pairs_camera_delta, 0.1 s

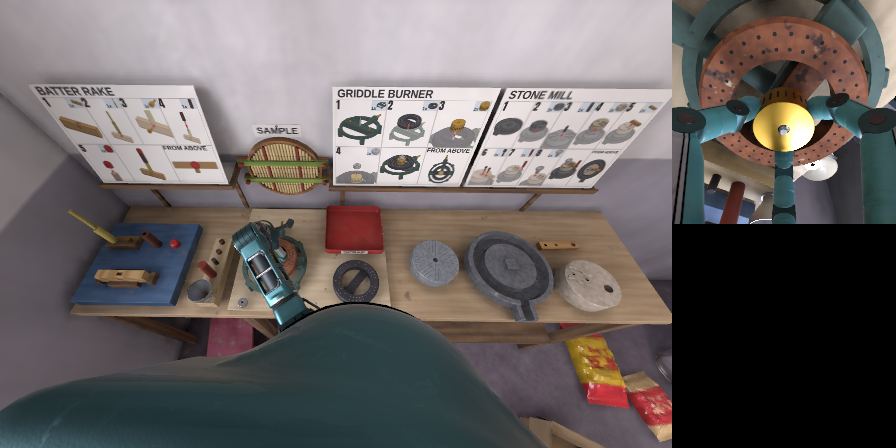R -218 105 851, 0 55 83, 7 83 -55, 46, tips 0 -31 152, 27 16 152, -27 15 152. Base. Camera 1694, 0 -55 -84

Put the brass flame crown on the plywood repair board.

position x=+0 y=-18 z=-27 grip=-15 thumb thumb_x=+0 thumb_y=+17 thumb_z=-7 index index_x=-19 index_y=-12 index_z=-9 middle middle_x=+19 middle_y=-11 middle_z=-9 | base forward=+0 left=+0 turn_left=+0.0
